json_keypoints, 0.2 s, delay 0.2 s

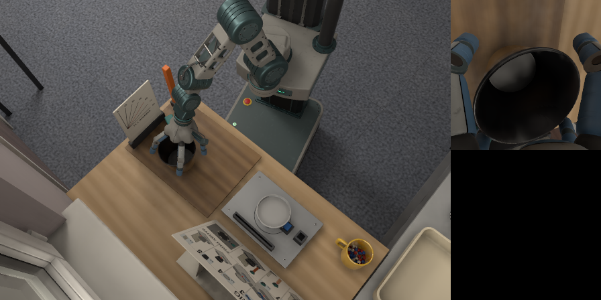R 547 -128 91, 33 -8 -94, 49 -84 24, 160, tips 0 -89 158, 89 0 158, 0 89 157, -90 0 158. Base. Camera 967 345 1405, -34 -23 -91, -46 89 -5
{"arm": {"points": [507.2, -119.2, 203.8, 502.8, -53.1, 69.3, 590.8, -203.8, 112.5], "thumb": [0.0, -89.5, 157.5], "index": [89.4, 0.0, 157.7], "middle": [0.0, 89.3, 157.3], "ring": [-89.6, 0.0, 157.7]}, "base": [0.0, 0.0, 0.000]}

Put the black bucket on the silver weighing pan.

{"arm": {"points": [507.2, -119.3, 203.9, 509.0, -63.6, 72.4, 584.9, -193.4, 109.7], "thumb": [0.0, -76.8, 157.7], "index": [78.4, 0.0, 157.9], "middle": [0.0, 75.7, 157.5], "ring": [-79.1, 0.0, 158.0]}, "base": [0.2, 0.0, 0.000]}
